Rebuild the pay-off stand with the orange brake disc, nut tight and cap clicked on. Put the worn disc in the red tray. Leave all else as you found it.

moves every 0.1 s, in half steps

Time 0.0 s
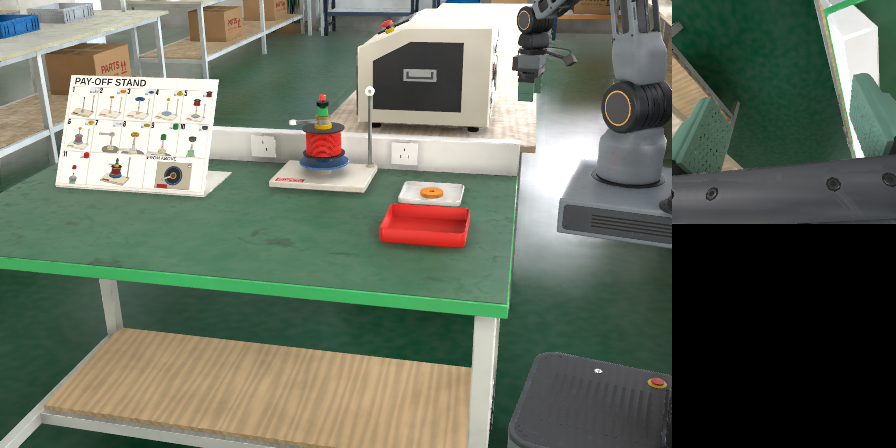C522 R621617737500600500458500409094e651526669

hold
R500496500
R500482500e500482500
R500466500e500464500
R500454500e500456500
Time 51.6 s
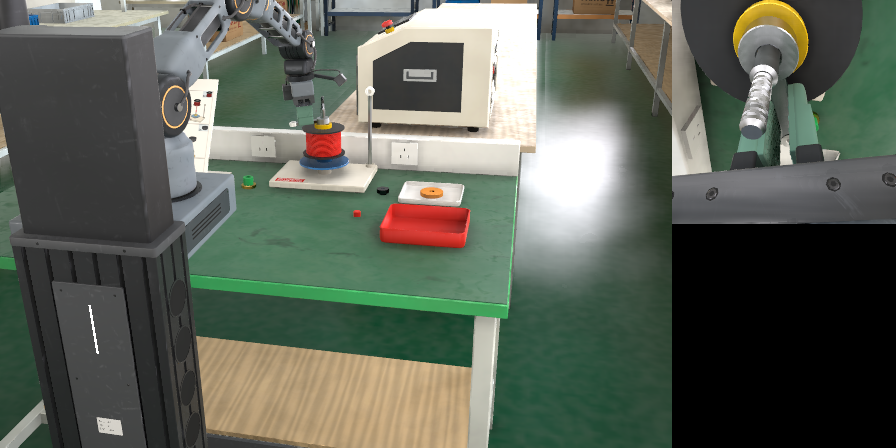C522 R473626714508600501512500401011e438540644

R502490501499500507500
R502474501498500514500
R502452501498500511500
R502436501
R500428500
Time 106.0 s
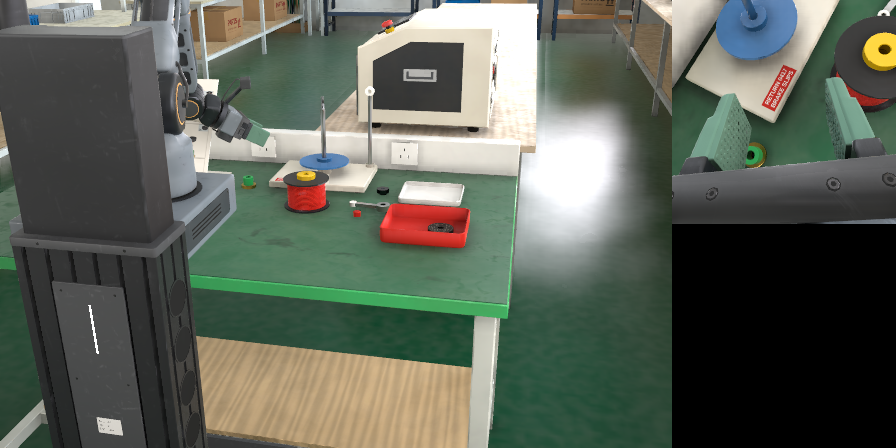C522 R445627689580553529534500406060e409524638

R403510454
R403508454
R404508452
R404510452
R404512452
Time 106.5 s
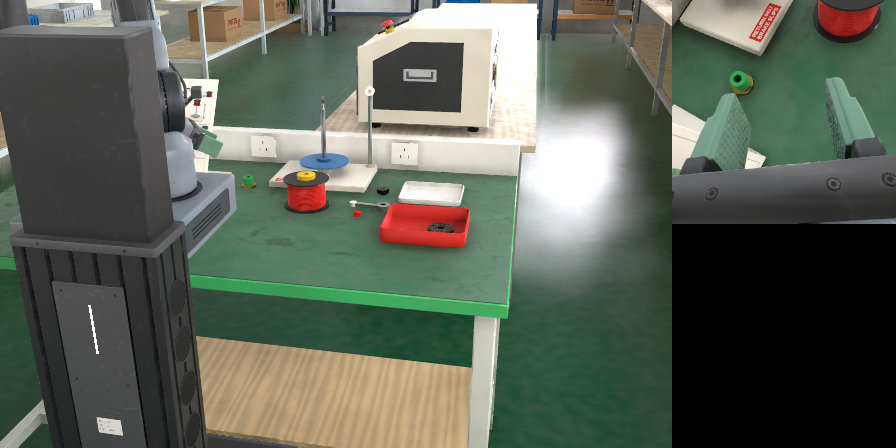C522 R419629676580552529534500406060e392523634

R404516452499502502500
R410532454
R419548459
R434570467
R450586476
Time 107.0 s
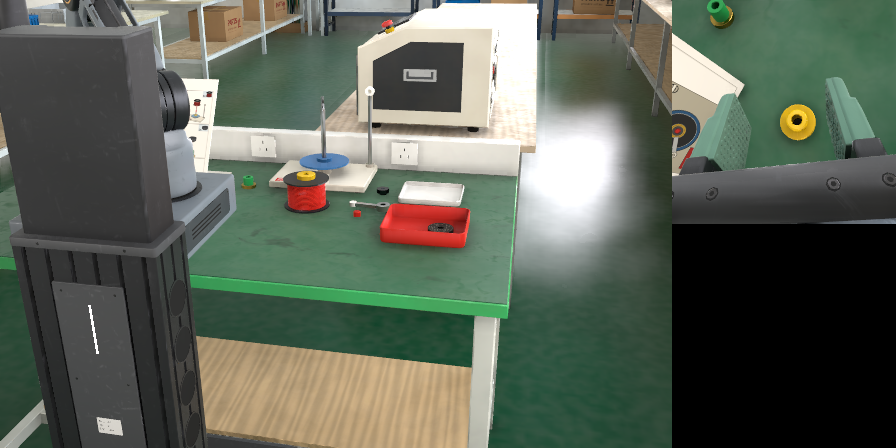C522 R398642665580553529534500406060e373531633

R469580487
R485560493
R495534496
hold
hold
hold
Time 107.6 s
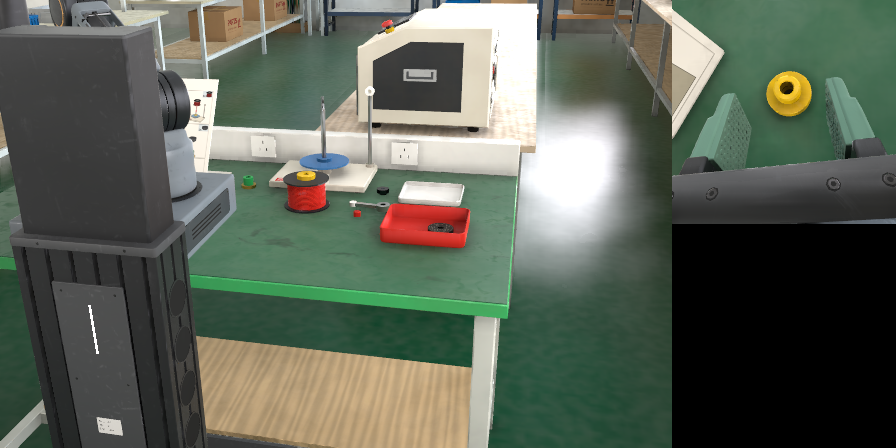C522 R395653664580553528533500406060e366543637

R509512502
R519524506
R526528509
R528524511
R525518511
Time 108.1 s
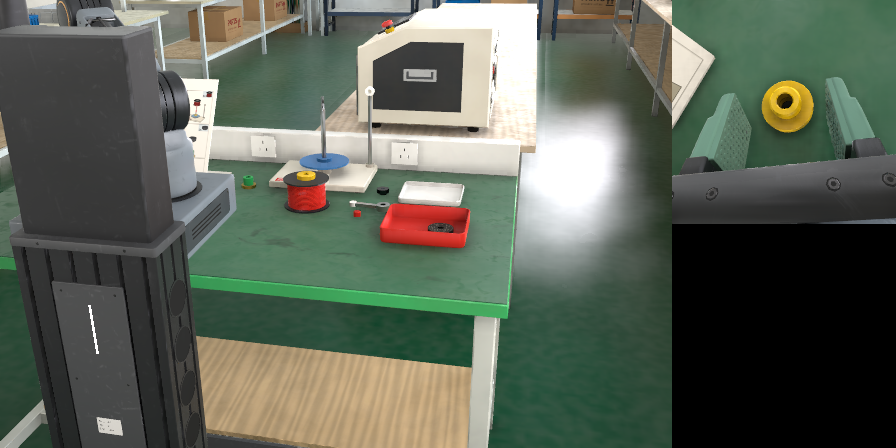C522 R400658666580553528533500406060e368548641

R522514508500498500474
R515508505
hold
hold
R500500500
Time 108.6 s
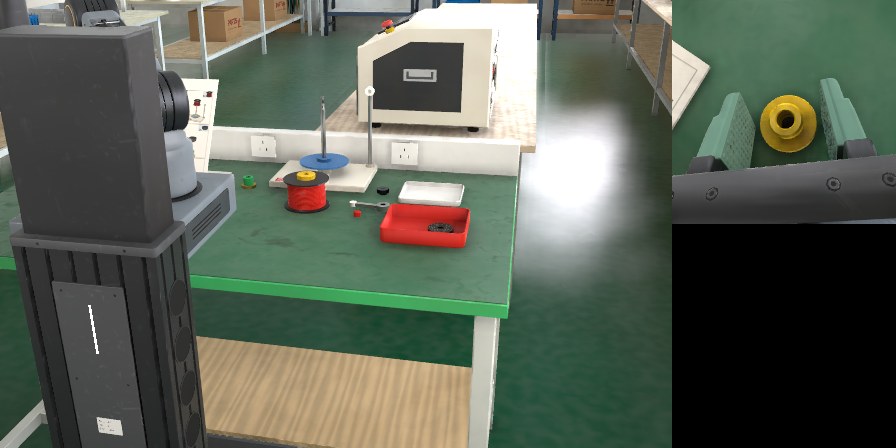C522 R403660667580553529534500406048e369549643

hold
hold
hold
hold
R503476503
R509452505
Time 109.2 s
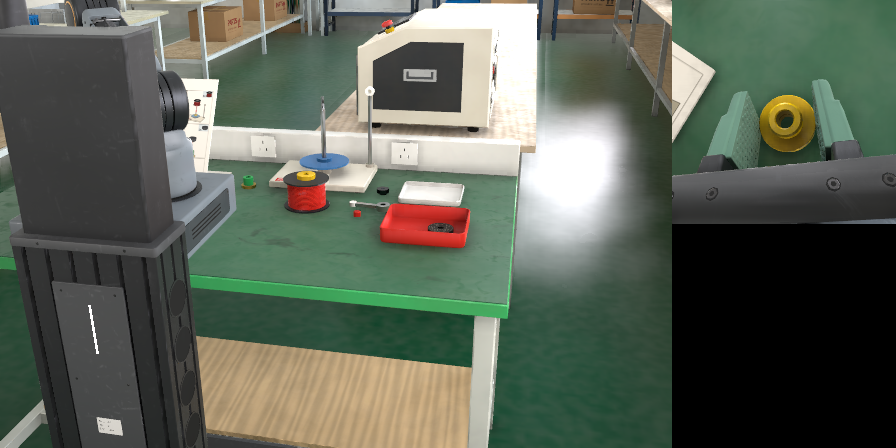C522 R403656667580553529534500406042e370547643

R528440513
R547438525
R564440536
R573444541
R577448542
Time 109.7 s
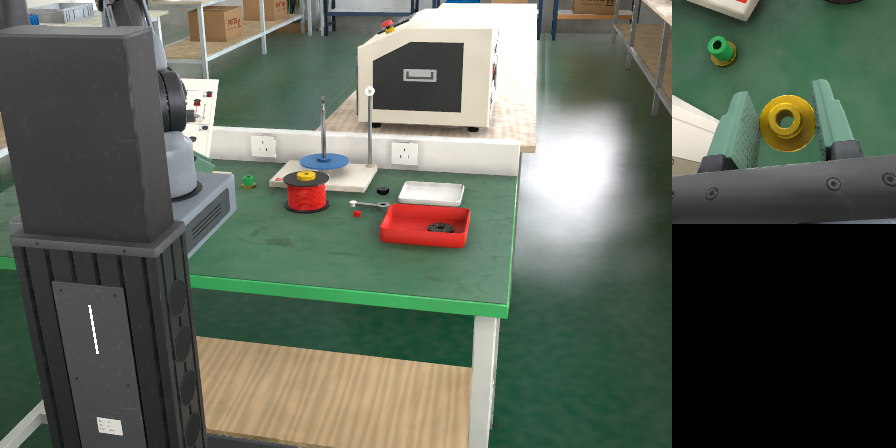C522 R419641676579554529534500406042e385533641

R577448542
R576446544
R577446545
R577446545
R576448544
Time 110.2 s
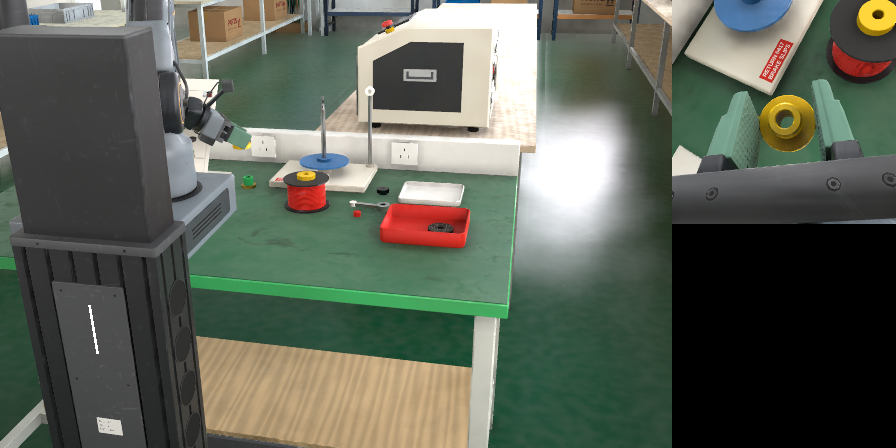C522 R440626688579553529534500406042e403524637

R576448544
R577448542
R577446542
R576446544
R576446544
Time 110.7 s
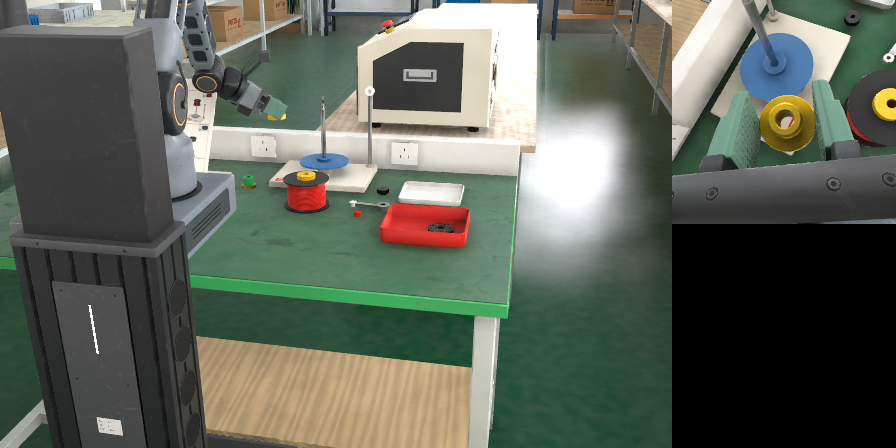C522 R461612700580553529534500406042e414519632

R576448544
R574448542
R574450542
R574460545
R569476546
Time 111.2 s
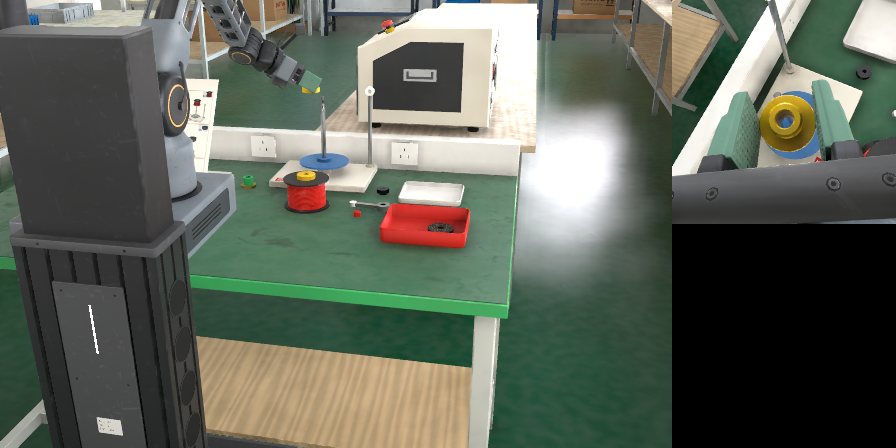C522 R482599712580553528534500406042e423521632

R547504535
R524524518
R508520507
hold
hold
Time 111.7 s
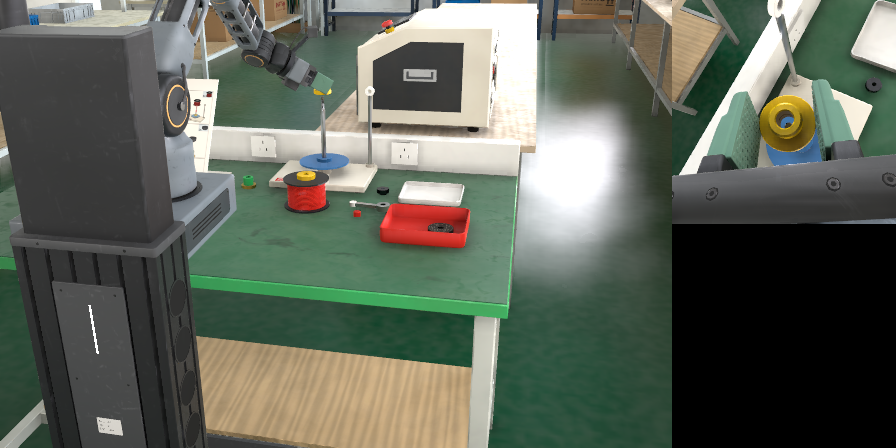C522 R487602715580553529534500406042e427525636

hold
hold
R499510502
R499518502
R499524502
R500524500
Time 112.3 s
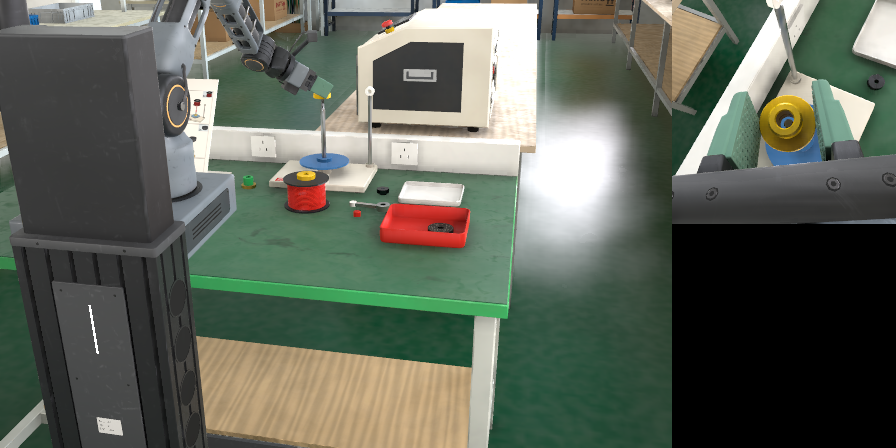C522 R487606716580553529534500406042e427527638

R500530500
R500536500
R500542500
R500546500
R500560500
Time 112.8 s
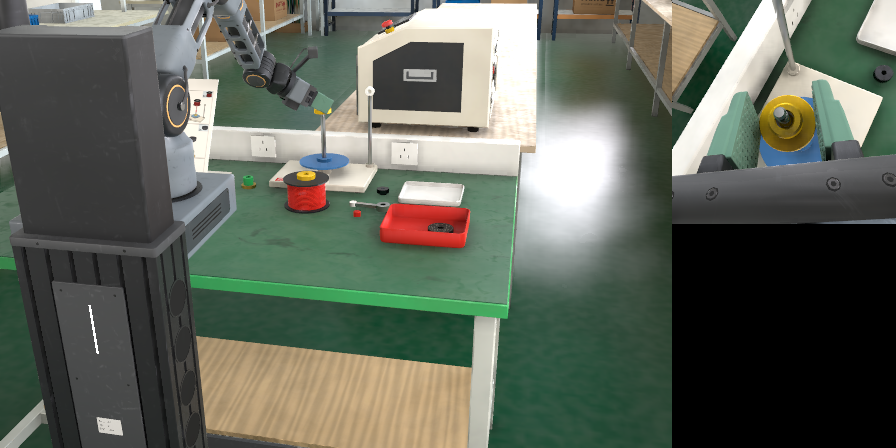C522 R487616716580553529534500406042e428532642

R500574500
R500582500
R500582500
R500576500
R498568499
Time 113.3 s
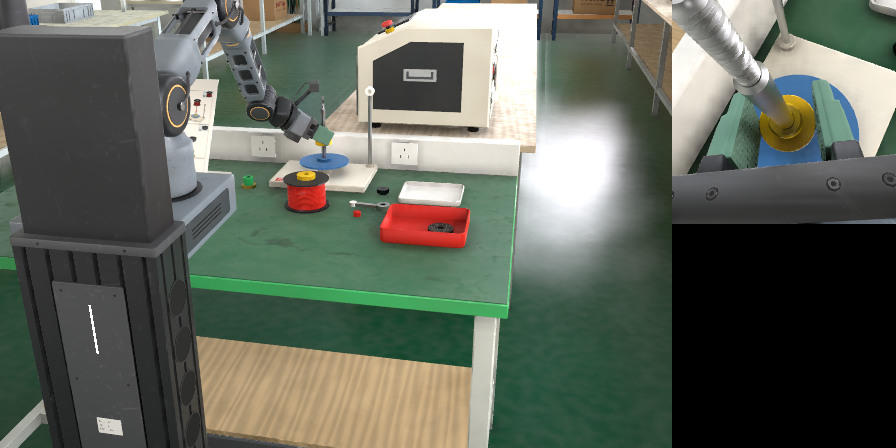C522 R487637716580553529534500406042e431545650

R498546499
R500526500500500500518
R500512500
hold
hold
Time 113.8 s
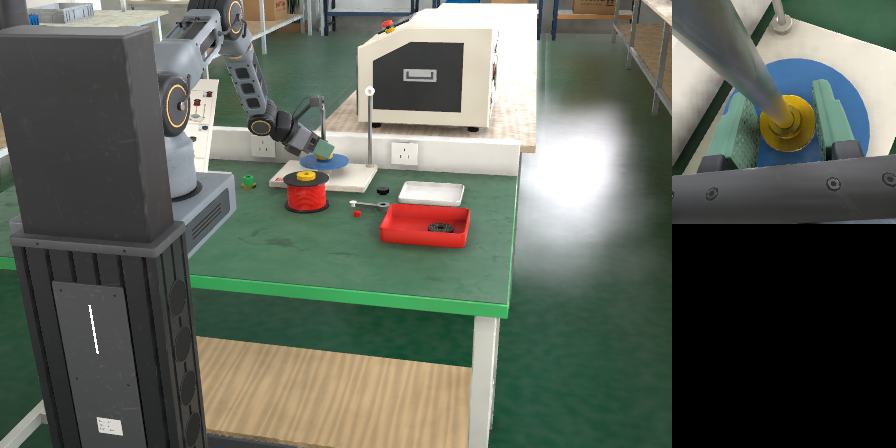C522 R487644716580553529534500406047e431551652

hold
hold
hold
hold
R478486492
R454472479501500498534
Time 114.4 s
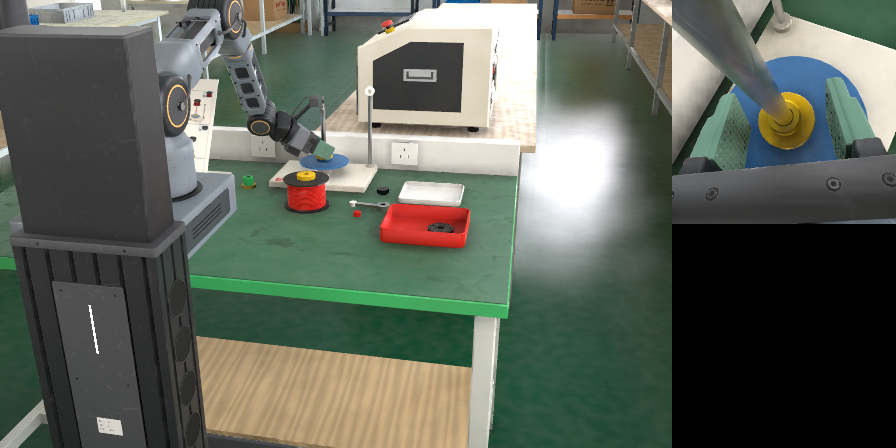C522 R485644715580553529534500406060e430549652

R438466462501502498500
R431470446501504498500
R427474432501504496500
R426478423501506493500
R430482419501508493500
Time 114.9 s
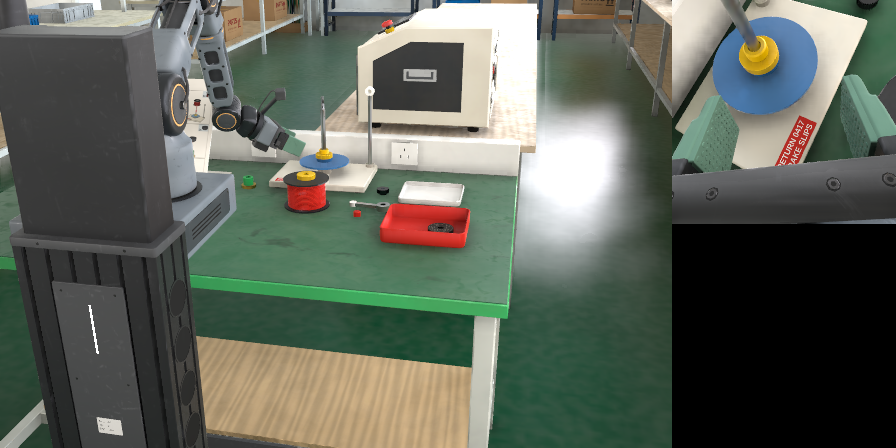C522 R466636700582550528532500405085e419536647

R432490416502508491500
R439508411503512487500
R450526410504516483500
R471552417504522477500
R489568427504524474500
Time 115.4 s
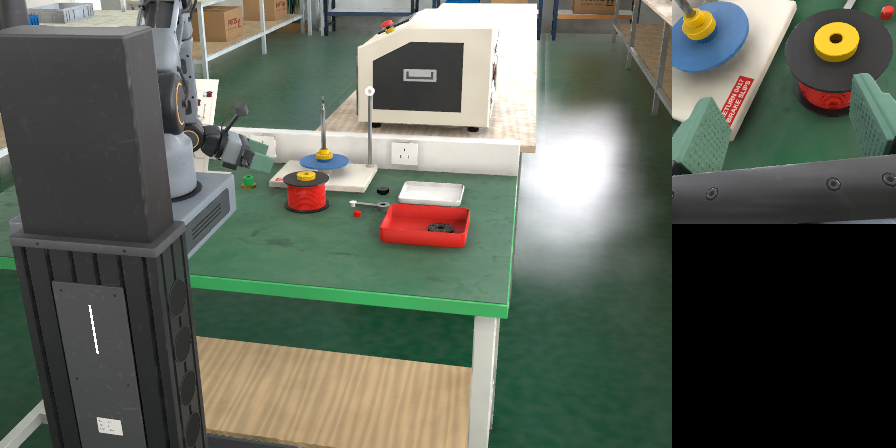C522 R452640676591537518520501402094e407538649

R503568444501520477500
R510552464502514483500
R507530482502508491500
R502510494
hold
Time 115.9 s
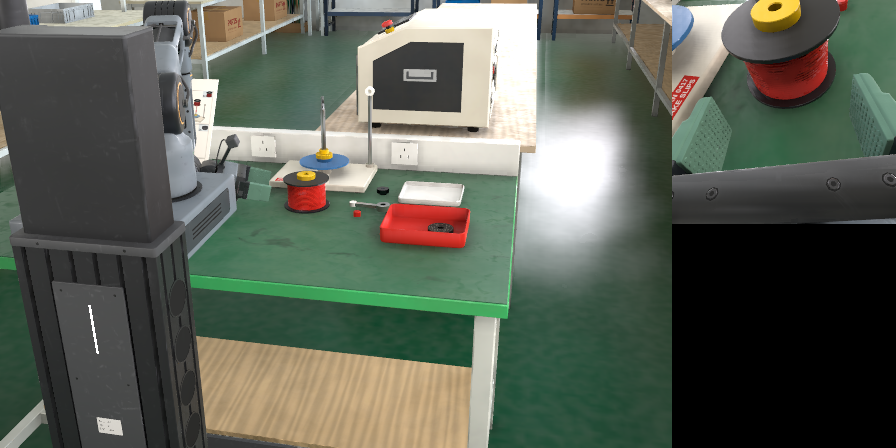C522 R453651668597524509509501400094e405554657

hold
R523508501
R547516503
R559518505498500499500
R559516505
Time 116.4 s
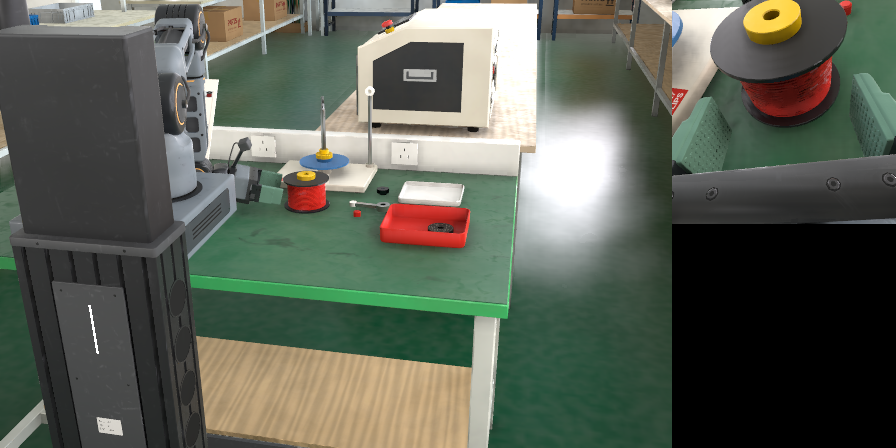C522 R461654669597524508508500400094e413557658

R553510503500500500500
R546504502
R540502503
R534502503500500500488
R521502503
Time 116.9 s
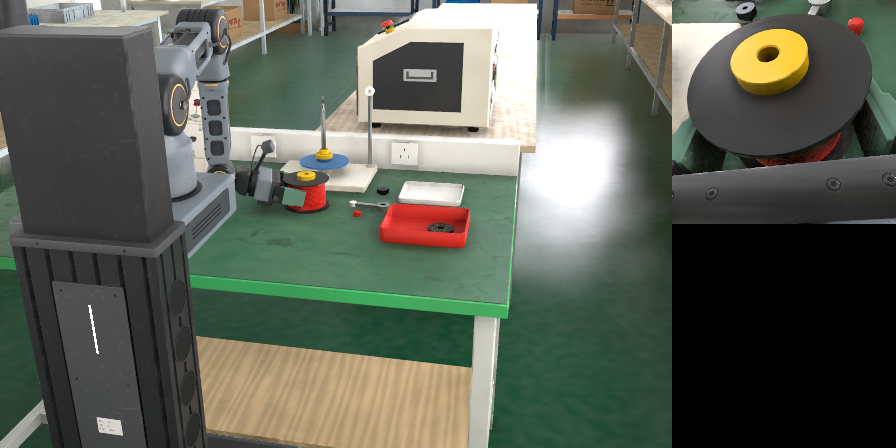C522 R473655669597524508508500400094e424559657

R509500502
hold
hold
R500500500
hold
hold
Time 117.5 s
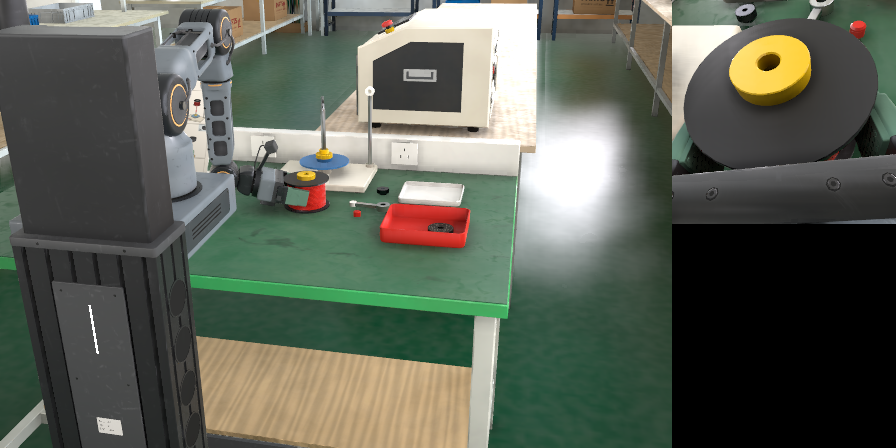C522 R474656670597524508508500400091e425559657

R502474501
R502446504500498500500
R501418514501494498500
R500404524501490498500
R503396534501486498500
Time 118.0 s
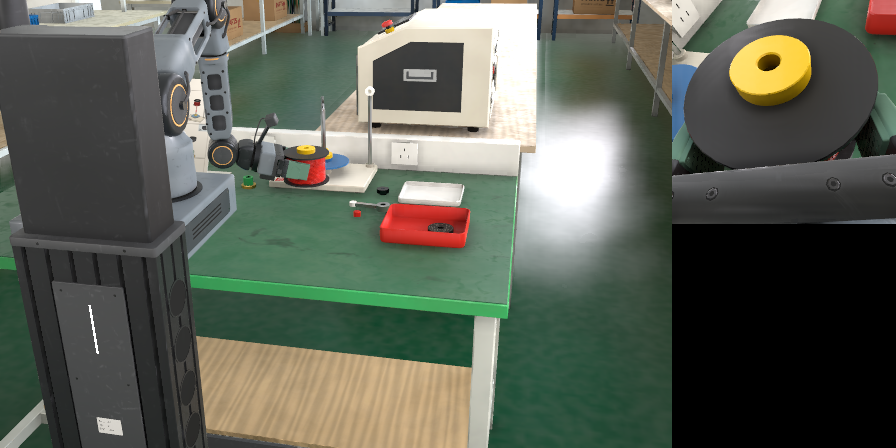C522 R475638674596525514514500401090e424544651

R504394538500482497500
R503394542500480497500
R503394542501480498500
R502394541501482498500
R503396539501482498500
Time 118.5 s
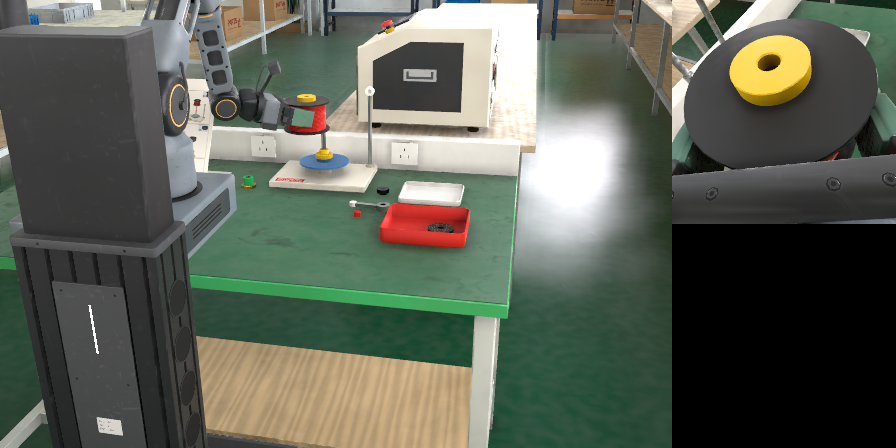C522 R476609685592525531532500405090e421522635

R503402539501482498500
R505412534501484498500
R517440520501486498500
R531472513501488498500
R530490539501488498500
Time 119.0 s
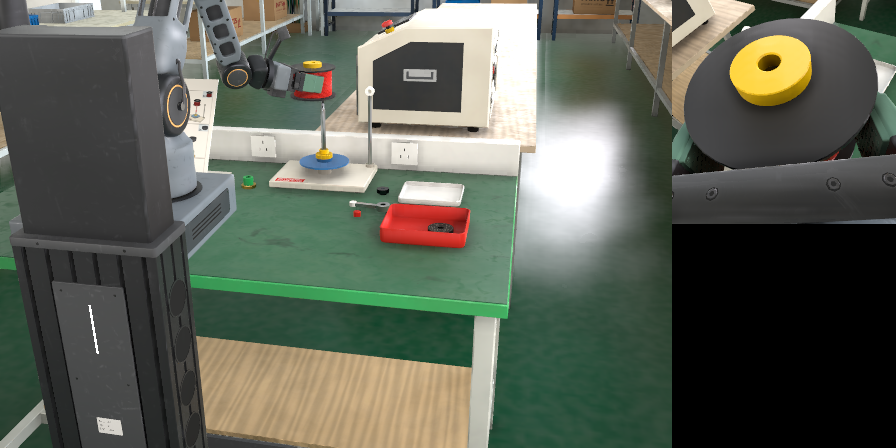C522 R481594693586525544545500411090e421513622

R520496572501486498500
R513498593501484498500
R510500593501482498500
R508512567501488498500
R503522537501494498500
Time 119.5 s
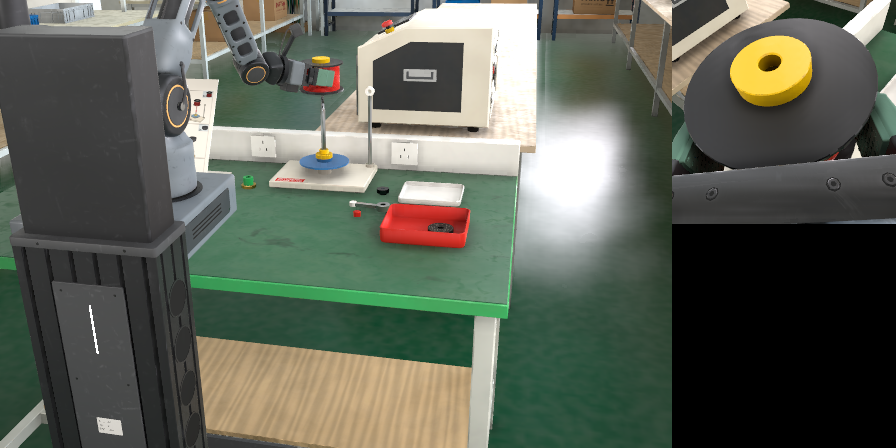C522 R484596714580525554556500417090e426520631

R498518514
hold
hold
hold
R500514500
R503532500
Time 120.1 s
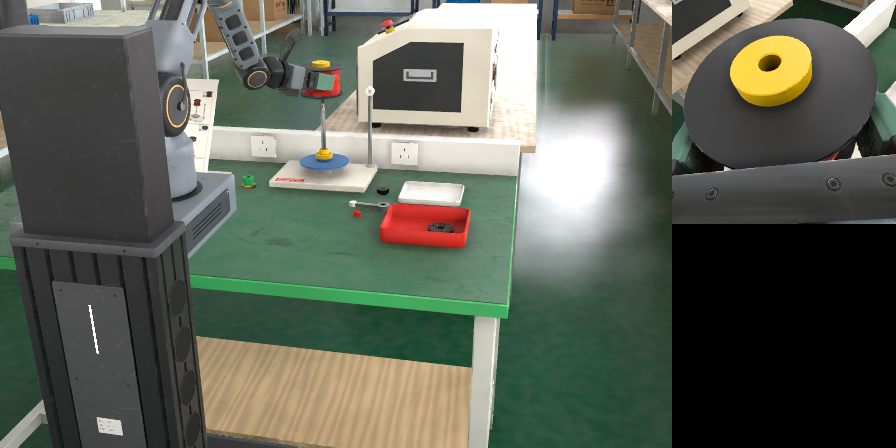C522 R484599715580525555557500418090e426523634

R503550500
R501558498
R498560499
R498552499
R498542499
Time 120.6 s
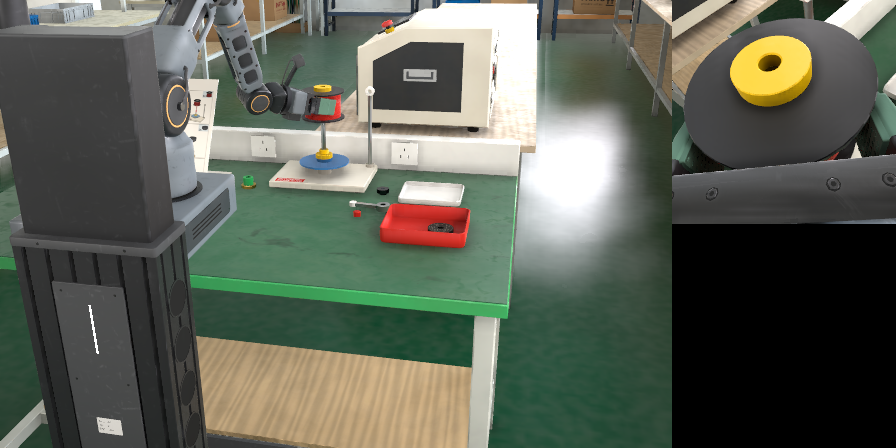C522 R485615715580525555556500417090e429532642

R498532499
R498518499
hold
hold
hold
hold
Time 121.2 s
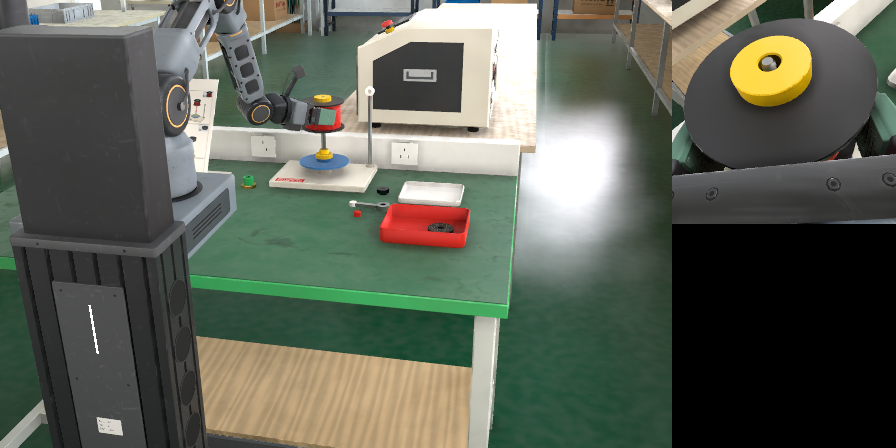C522 R484620715580525555557500418090e430536644

R500504500
R500512500
R500522500
R500528500
R498540499
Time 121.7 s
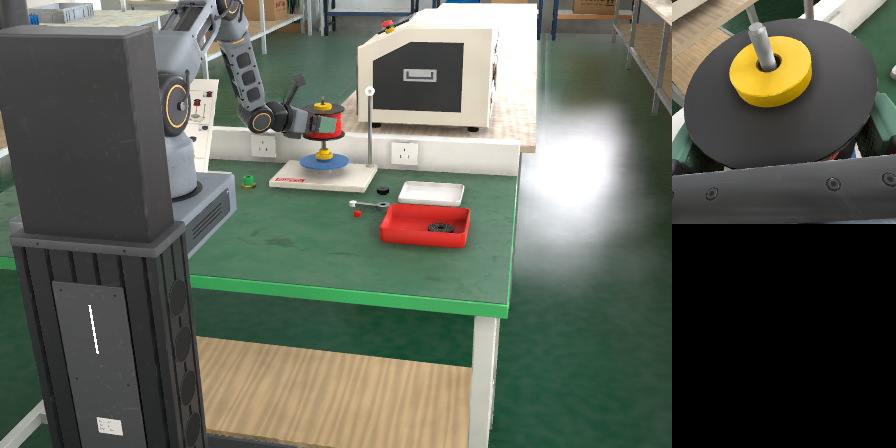C522 R485626715580524555557500417090e431540646

R498548499
R498544499
R498534499
R498522499
R500518500500498500510
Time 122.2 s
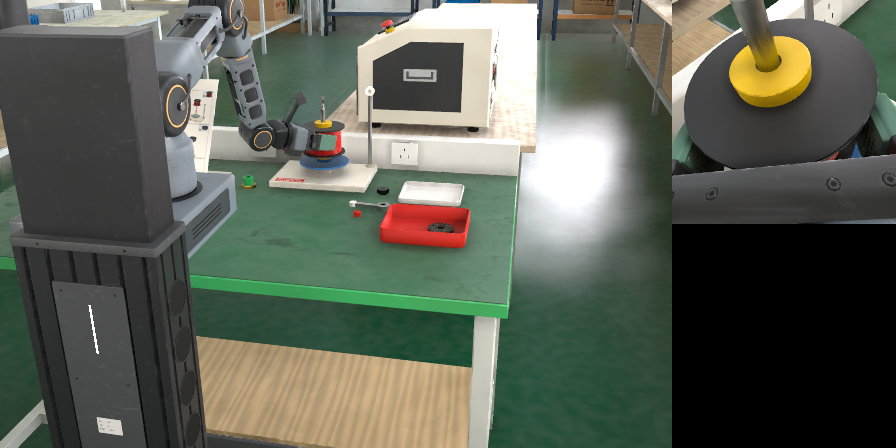C522 R484637715580525555557500418090e432548651

hold
hold
hold
hold
hold
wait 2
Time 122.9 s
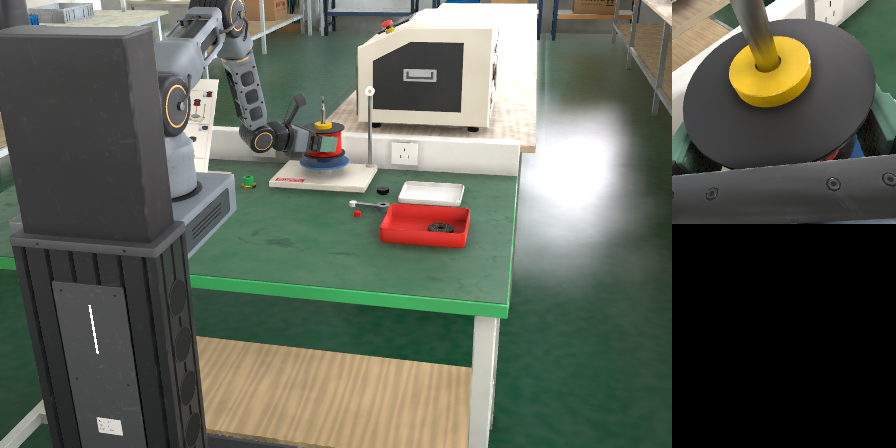C522 R485637715579524556557500418094e433549651

R480500486
R459498471
R447494463
R449494459499504502460
R463498439494514510460
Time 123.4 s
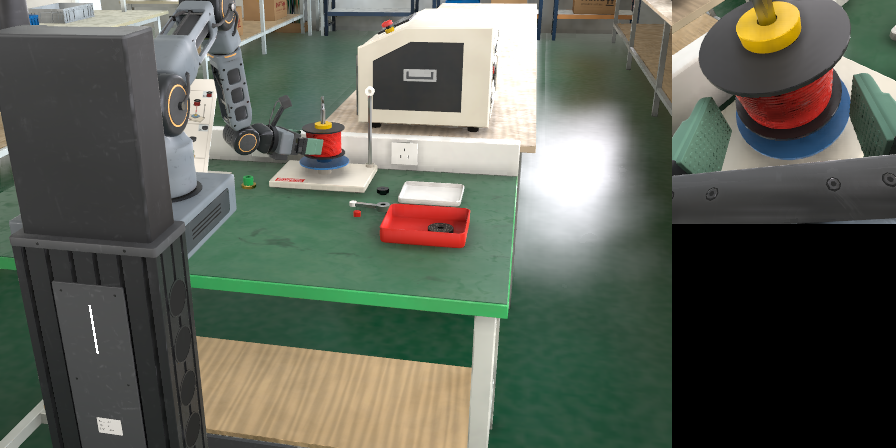C522 R474636707580525555556500417094e427545650

R483502422489524519460
R513508417485534527500
R541514419484542534461
R560518430486544538500
R570520439490544539500
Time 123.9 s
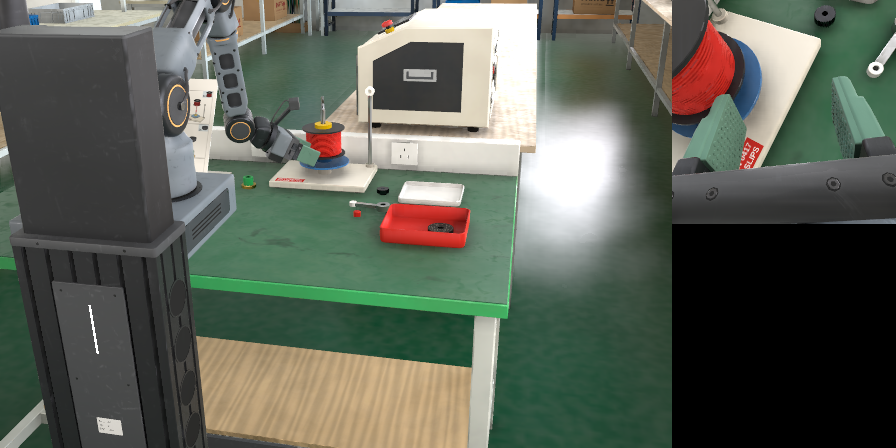C522 R480639686582552524528500404063e429535644

R574522445493542539500
R572522446496542539500
R573520449500542540500
R571518450503542539500
R570518449506542539500
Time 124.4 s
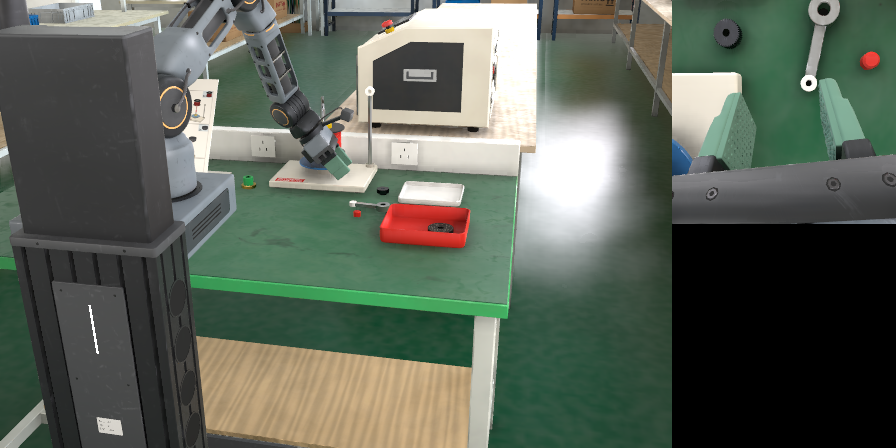C522 R500645672560579493487501401051e444534636

R567518452507542538500
R558516460508536533500
R544512470508528525500
R524506484505514512500
R507502495502504504500
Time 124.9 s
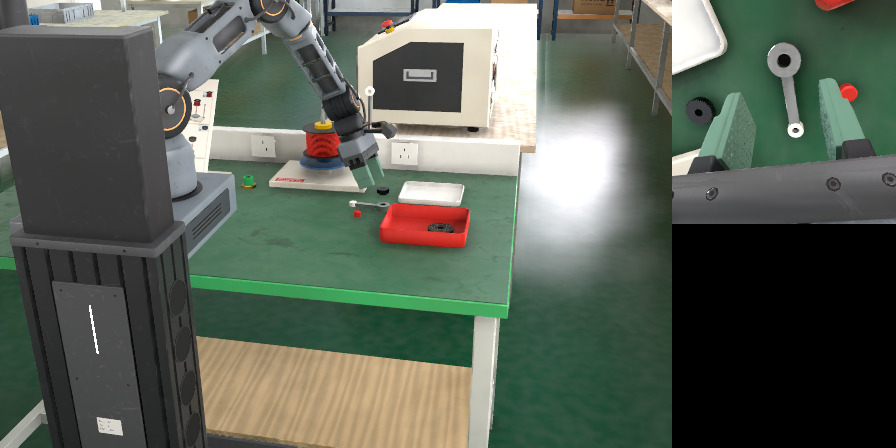C522 R513649662534593485460500409051e457539630

hold
hold
R494514500505500512480
R489528504510500525500
R488532505512500529500
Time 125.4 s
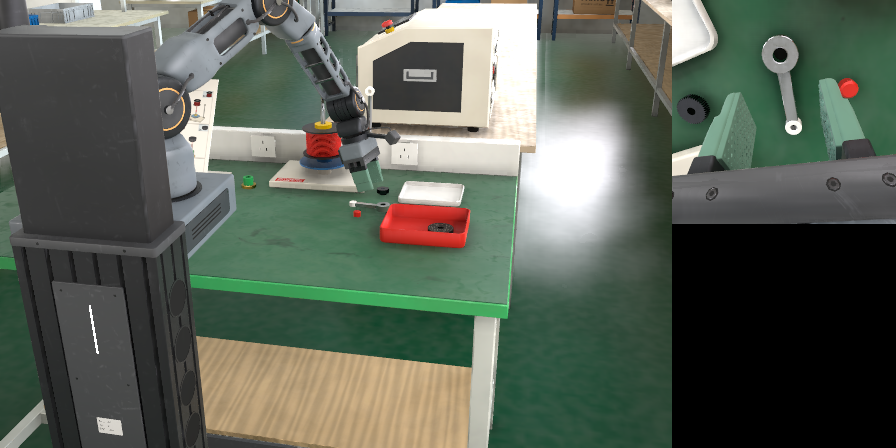C522 R512652662525596488459500409051e459541629

R488530505513500527500
R489534507513500527500
R490538505512500523500
R495538503508500515500
R496532502503500505474
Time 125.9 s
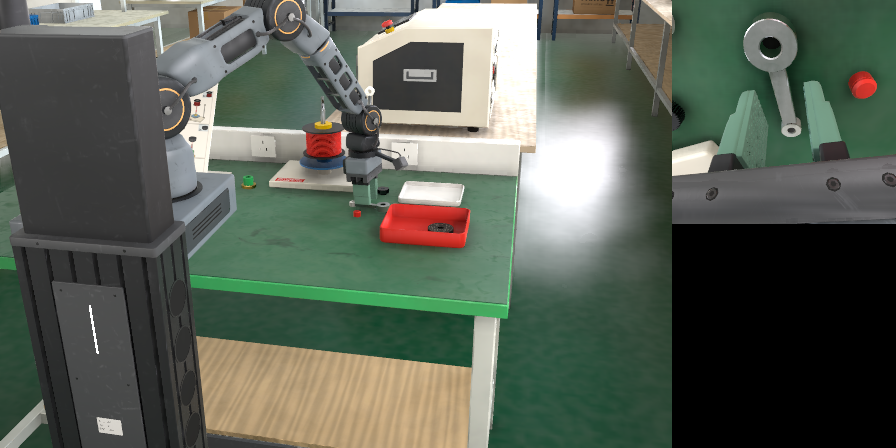C522 R509662664504600499459500409031e464548628

R497520500500500503500
R500508500
hold
hold
hold
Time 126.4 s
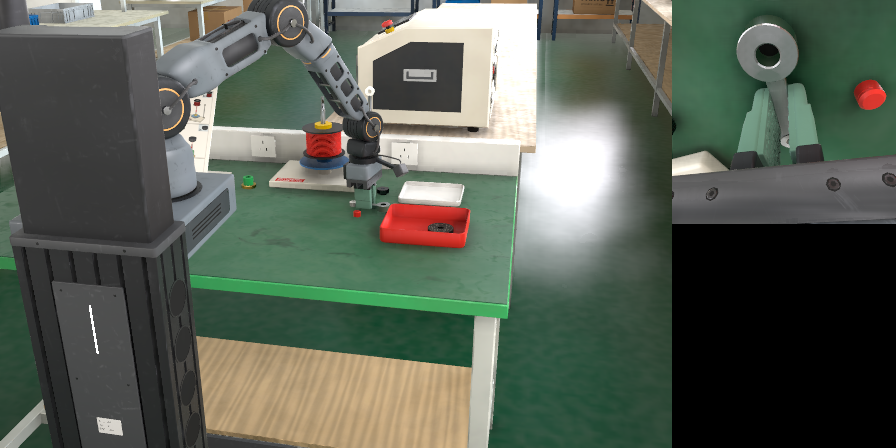C522 R509664664502600499459500409011e465550629

R499474502
R495446503500498500500
R480426512500492500500
R465418523500488500500
R454414535500484500500
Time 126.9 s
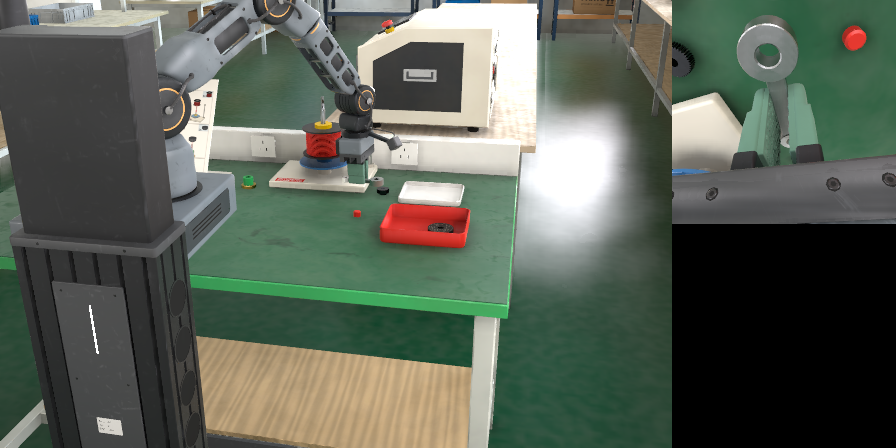C522 R504647668503600499465500406011e459539627

R448414540500480503500
R446416548500478503500
R448420555500478503500
R449424562499480502500
R453428567499480502500
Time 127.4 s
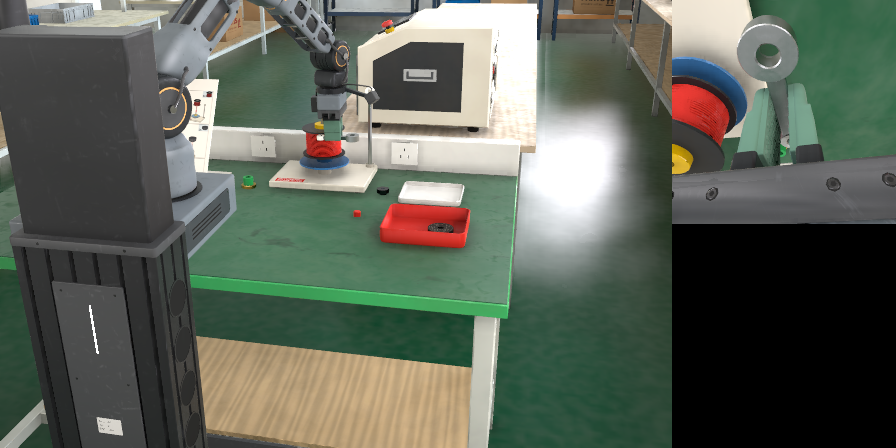C522 R490625682502600499484500401011e446527627

R453432573502478501500
R455436577502478501500
R457440581500480503500
R460444584500480503500
R462450581500482500500
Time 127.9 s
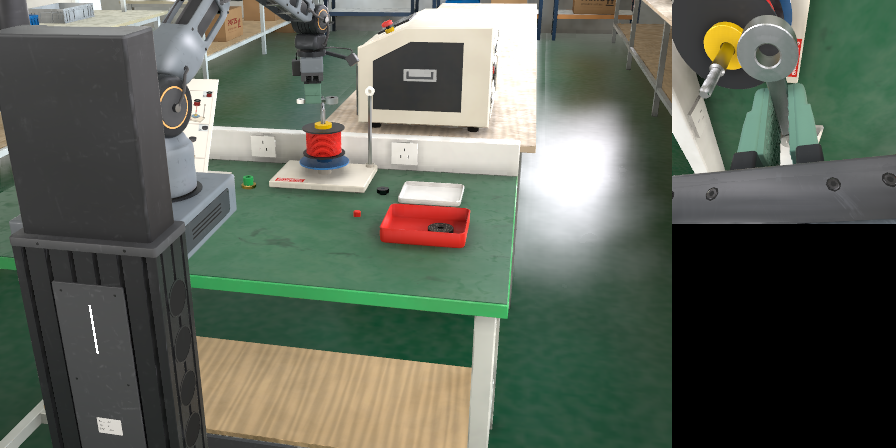C522 R478608704500600500504500400011e439528634

R466458571500484500500
R477484549502488501500
R489510528502494501500
hold
R499504502
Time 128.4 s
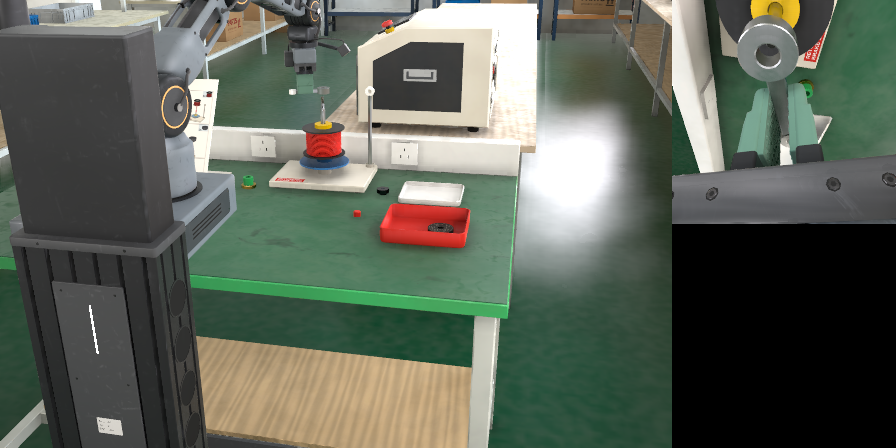C522 R474606714500600500511500401011e438534640

hold
R500500500
hold
R497508500
R497516500
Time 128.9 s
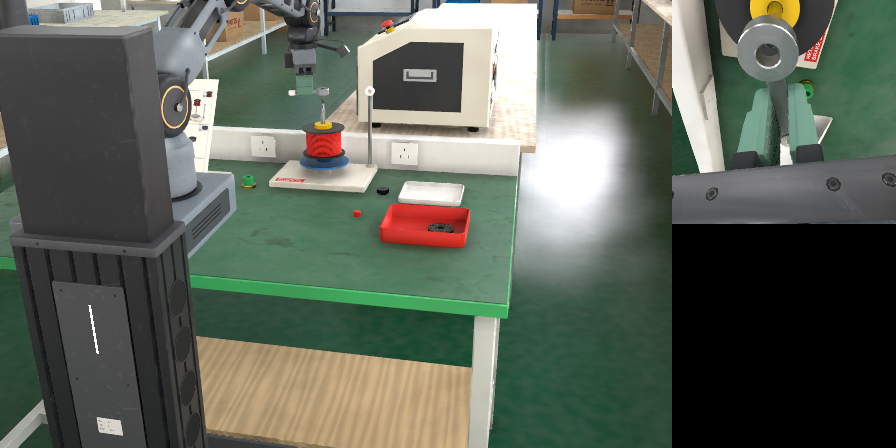C522 R473607714500600500511500401011e438534640

R498520499
R500522500
R500526500
R500530500
R500534500
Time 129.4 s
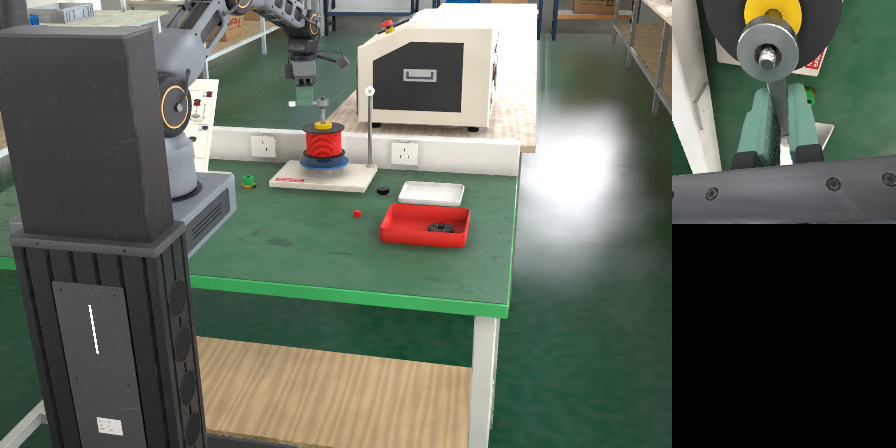C522 R473614714500600500511500401011e438536641

R500538500
R500544500
R500544500
R500534500
R500520500500498500520
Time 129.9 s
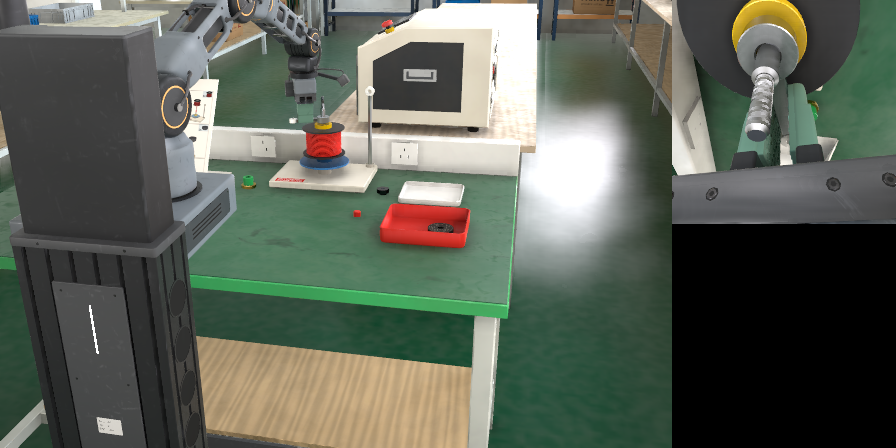C522 R473625714500600500511500401011e439540644

R500510500
hold
hold
hold
hold
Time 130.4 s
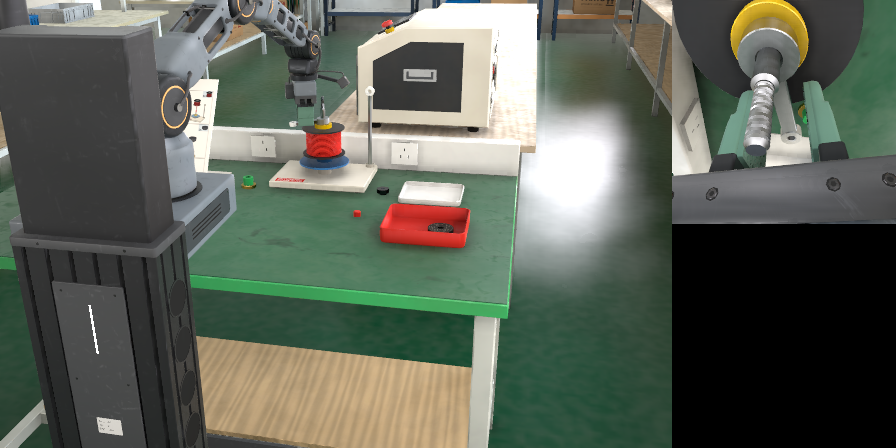C522 R473626714500600500512500401031e439541644

hold
hold
R500476500
R497452497500502500523
R482440490
R462446483
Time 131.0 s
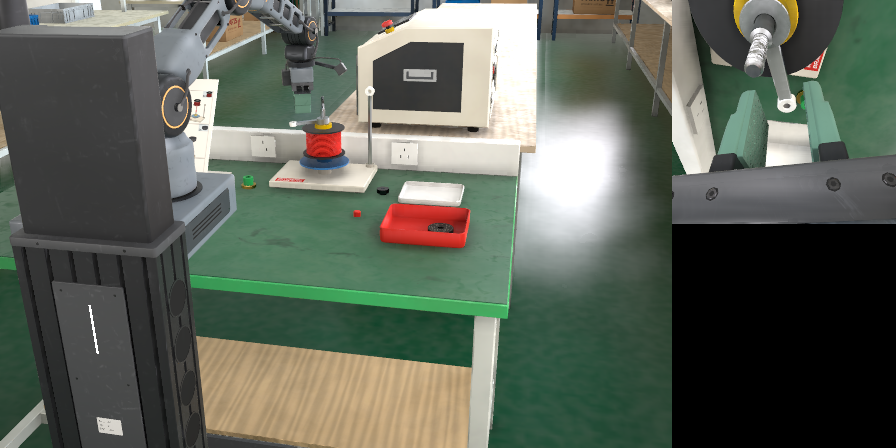C522 R471616712500600500511500401034e438536641

R436470474500502500500
R418498464500504500500
R411522463500504500500
R415540470499504502500
R427562477499506502500
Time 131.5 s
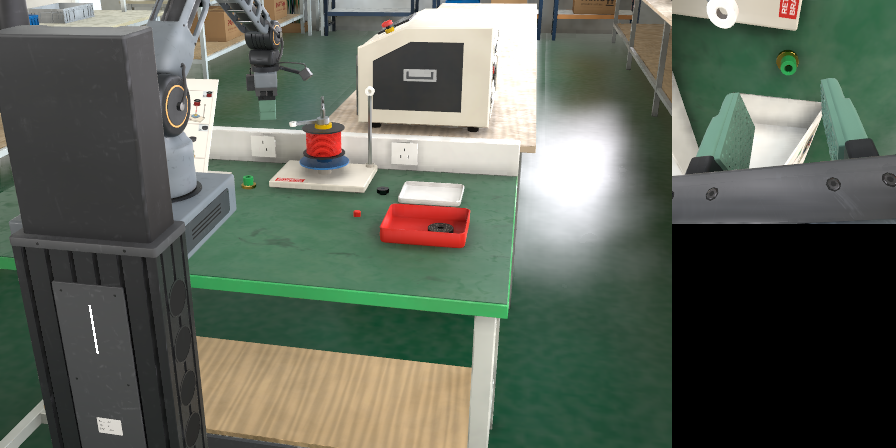C522 R449620704500600500507500400054e427525635

R441578486500506500500
R459588496500504500500
R472596505499504502500
R479600509499504502500
R484596510500504500500
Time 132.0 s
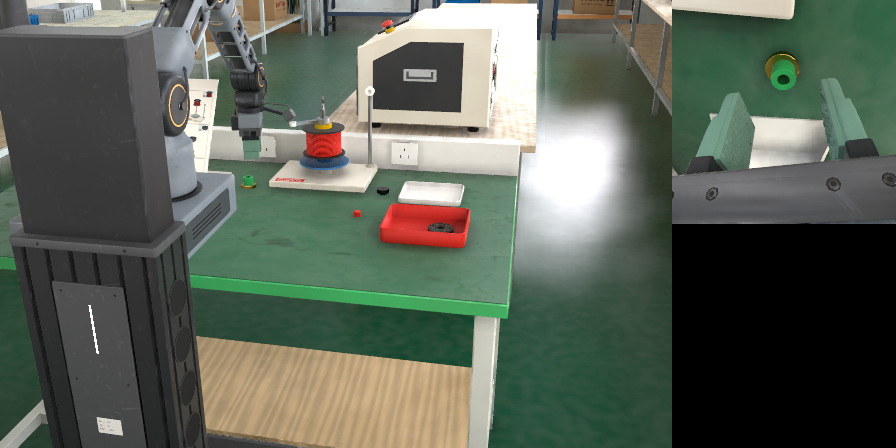C522 R439646704500600499503499400054e425534644

R488576508
R492556506
R496528502502502501500
R500508500
hold
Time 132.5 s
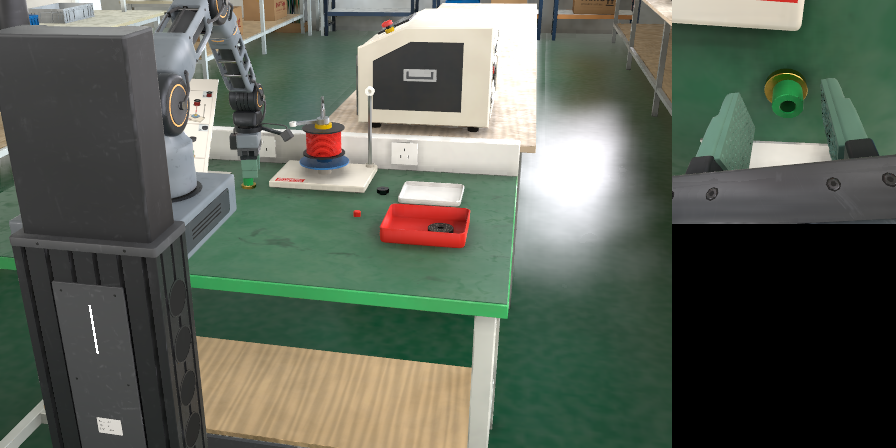C522 R438656705500600500501500400054e425542650

R500500500
R497504500
R493518499
R490532499
R492538501
